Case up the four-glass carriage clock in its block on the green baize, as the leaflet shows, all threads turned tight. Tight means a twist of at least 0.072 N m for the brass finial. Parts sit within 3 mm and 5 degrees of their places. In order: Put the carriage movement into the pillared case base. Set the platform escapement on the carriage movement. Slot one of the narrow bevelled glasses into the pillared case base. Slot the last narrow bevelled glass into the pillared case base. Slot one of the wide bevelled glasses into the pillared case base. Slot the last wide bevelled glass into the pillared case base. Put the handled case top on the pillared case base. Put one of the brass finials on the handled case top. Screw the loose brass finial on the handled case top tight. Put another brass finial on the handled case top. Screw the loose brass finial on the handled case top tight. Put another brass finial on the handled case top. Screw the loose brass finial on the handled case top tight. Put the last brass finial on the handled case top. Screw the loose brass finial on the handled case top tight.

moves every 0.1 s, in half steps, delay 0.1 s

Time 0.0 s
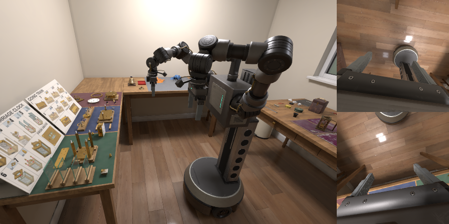C526 R476600529500600500514500401110e525528571 L532579413500600500486500599110e595512402

hold
R500496500 L500496500
R500486500e500486500 L500486500e500486500
R500472500e498470501 L500472500e500472500
R501456502e500458500 L501458502e500458500
R501446502e503452497 L501446502e500452506
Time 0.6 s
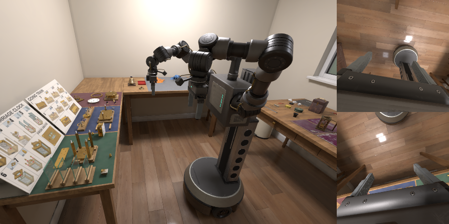C526 R476598529500600500514500401110e525526570 L532576413500600500486500599110e595510403

R500442500e506450495 L501442502e501448507
R500448500e503452497 L500448500e501452504
R500454500e500454500 L500454500e500454500
R500456500e498454501 L500456500e499454498
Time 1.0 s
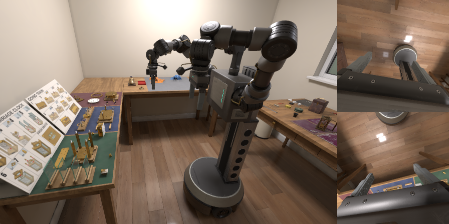C526 R476587529500600500514500401110e526516570 L532565413500600500486500599110e596500404

R500456500e498454501 L500456500e500454497
R500454500e500454500 L500452500e500454500
R501456502e500456500 L500454500e500454500
R500454500e500456500 L500454500e500454500
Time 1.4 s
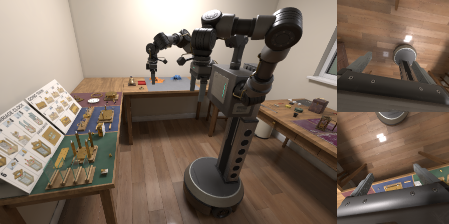C526 R476578529500600500514500401110e526507570 L532556413500600500486500599110e595491403

R500454500e500454500 L500456500e502454499
R500454500e500454500 L500454500e500454500
R501460502e498456501 L501458502e500458497
R500468500e495462507 L501468502e499464490
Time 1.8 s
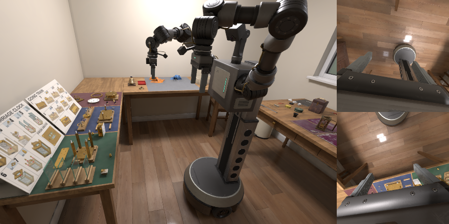C526 R476569529500600500514500401110e526498570 L532547413500600500486500599110e595482403

R500484500e494478505 Le499478490
L499496498
hold
L500498500
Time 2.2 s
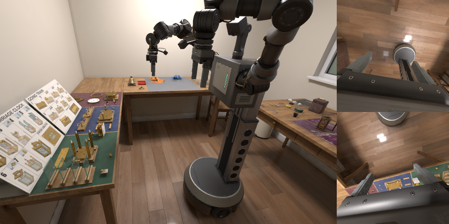C526 R476565529500600500514500401110e525493571 L532544413500600500486500599110e595477402

hold
hold
B501500501
B504500507
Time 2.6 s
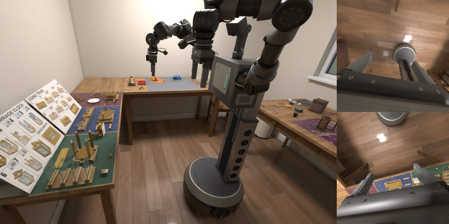C526 R476565529500600500514500401110e525493570 L533543413500600500486500599110e595477402

B510500517
B516500528
R496502495 L496502495 B522501538
R498502494 L498502494 B528501547
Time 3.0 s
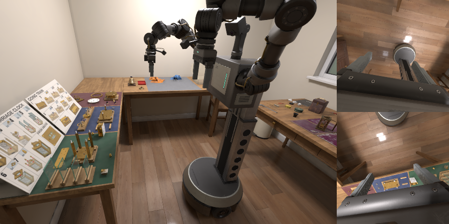C526 R472565522500600500519500402110e519493566 L534543409500600500481500598110e597477400

B533502554
B537502562
B540503568
R499500496 B543503571
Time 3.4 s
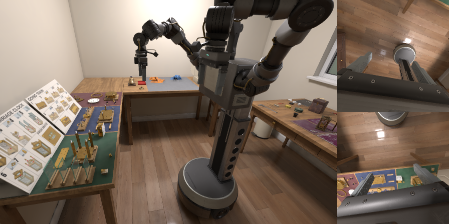C526 R459565490500600500537500407110e494493537 L541543390500600500463500593110e606477393

L503500497 B545503575
B547503578
B547504580
R503498500 B549504582
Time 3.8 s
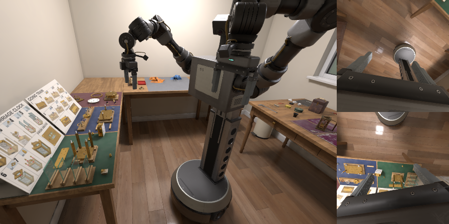C526 R452565453500600500554500416110e479493511 L552543372500600500446500584110e614477388

B547504578
B545503574
B543503572
B540503566
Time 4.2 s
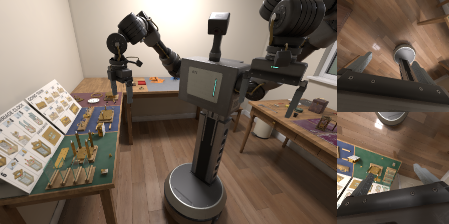C526 R454565403500600501575500434110e465493462 L573543351500600500425500566110e629477384

B536503561
R501498502 L501500502 B532502552
R500498503 B527502543
L498498504 B521501535
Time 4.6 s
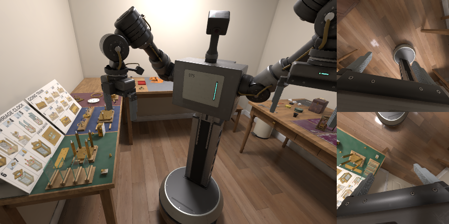C526 R463565371500600501585500448110e463493433 L589544341500600500415500552110e638477383

B515501526
R498498507 B510501516
L498496504
R498498504 B507501493
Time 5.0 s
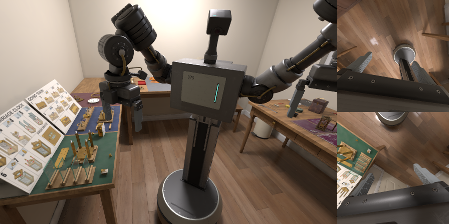C526 R468565360500600501589500454110e463493425 L595543338500600500411500546110e640477383

B519500477
L493500498 B532500458
R487508490 B542498442
L485506489 B549497431
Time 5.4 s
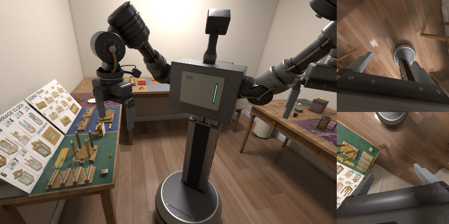C526 R459564361499600500586500449110e456493424 L585543332499600499414500551110e631477373

R489504499 B552497428
B550497433
B544497439
B535498450
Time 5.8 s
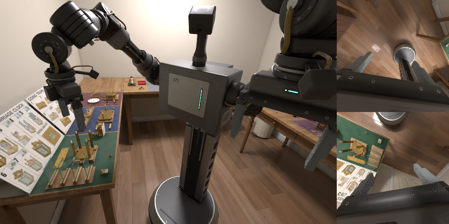C526 R424565363500600501574500433110e436493427 L542544310500600500426500567110e598477343

B523499467
R508496501 B511499485
R510496499 L511498504
L514496504
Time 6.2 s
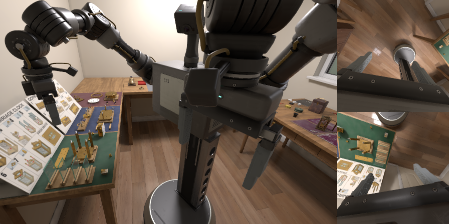C526 R408565369501600500567500426110e427493431 L519544303501600500433500574110e579477330

R507496502
L499500498
hold
hold
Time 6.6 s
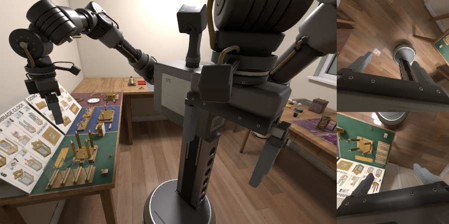C526 R410565369500600500567500426110e427493431 L522543304500600500433500574110e579477330

hold
hold
hold
hold
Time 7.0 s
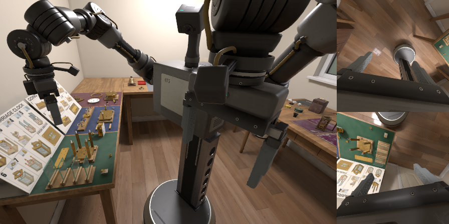C526 R410565369500600500567500426110e427493430 L521543304500600500433500574110e579477330

R496514519500494500460 B500500500
R492528543500490500460
R489542570500484500460
R487550587500478500500
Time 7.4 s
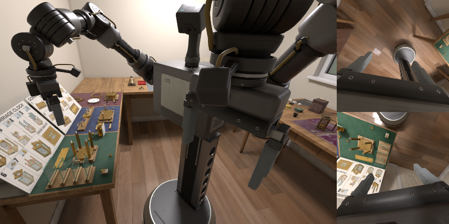C526 R409568374500600500571500429110e420493438 L522543303500600500433500574110e580477330

R486558595500476500500
R488560597499476498500e442516589
R486562598502476499460
R488560597502474499465
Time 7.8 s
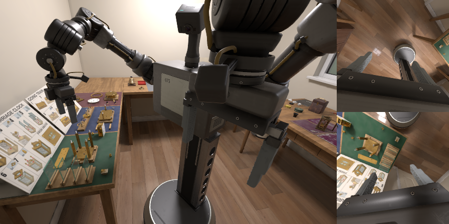C526 R406580392500600500581500442077e408497456 L521543304500600500433500574110e580477330

R488560597500474500500
R486560598500476500500
R486560598500476500500
R486560595502476499500
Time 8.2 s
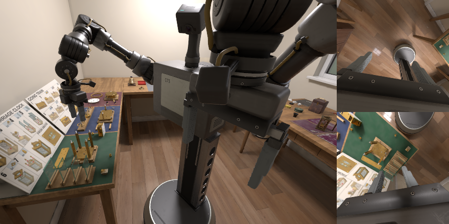C526 R404591409500600500589500455049e401502469 L522543304500600500433500574110e580477330

R486560595502476499500e466552584
R486558595500476500500
R486560598500476500500
R485560599500474500500
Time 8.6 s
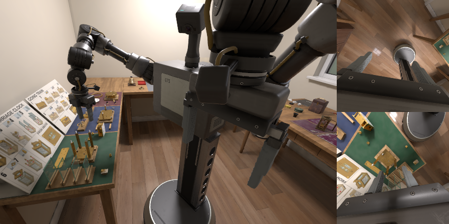C526 R401604431500600500596500473049e394514491 L521543304500600500433500574110e580477330

R486560598500476500500
R486562598501476502500
R488562597501476502500
R486560595501474502500
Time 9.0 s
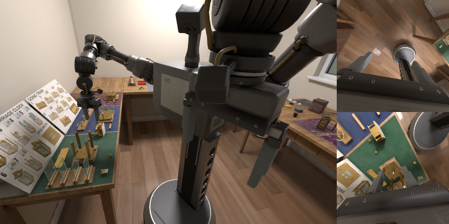C526 R399615448500600500599500487049e393523504 L521543304500600500433500574110e580477330

R487556593502476499500
R489552586502478499500
R491544570500484500500
R492536556501486502500
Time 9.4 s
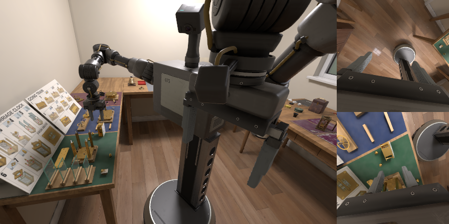C526 R397627468501600500600499505049e398538526 L521543304500600500433500574110e580477330

R493524538501490502500e515536537
R495516525501494502500e512530529
R498508513
R500502506500498500500
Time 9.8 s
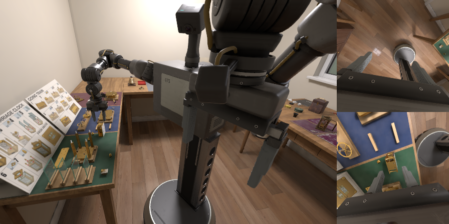C526 R396632475500600500599500511049e400544532 L521543304500600500433500574110e580477330

hold
hold
hold
R497518500
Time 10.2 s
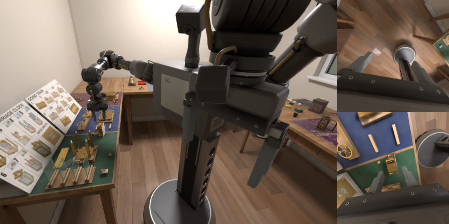C526 R396632476500600500599500512049e401544532 L521543304500600500433500574110e579477330

R497538500
R498548501e493520495
R498546501500498503500e495528494
R500538500
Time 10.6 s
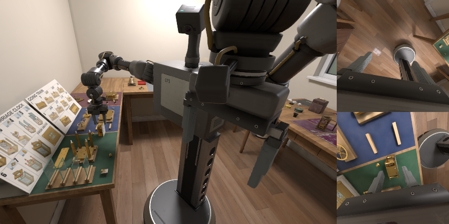C526 R395640476500600500599500513049e400548531 L521543304500600500433500574110e580477330

R500528500
R500514500
hold
hold
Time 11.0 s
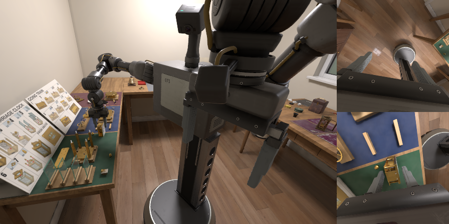C526 R395644476499600500599501513049e399550530 L521543304500600500433500574110e580477330

hold
R500500500500500500460
R500500500500500500460
R500500500500500500460
R502500499500500500467
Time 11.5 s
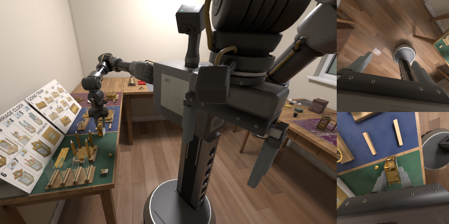C526 R395644476499600500599501513030e399550530 L521543304500600500433500574110e579477330

hold
hold
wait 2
R500474500
R499448498
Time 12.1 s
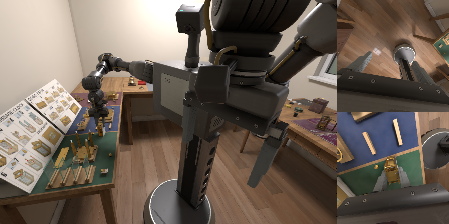C526 R395643476499600500599501513030e399549531 L521543304500600500433500574110e579477330

R499430493
R500426484
R500420463500498500500
R498414442
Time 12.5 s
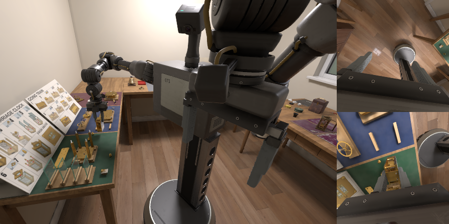C526 R395631474499600500599501513030e400547532 L521543304500600500433500574110e579477330

R496410427502496499500e474426433
R497408422502496499500e480410427
R495406420500496500500e491404424
R497410419500496500500e499404425
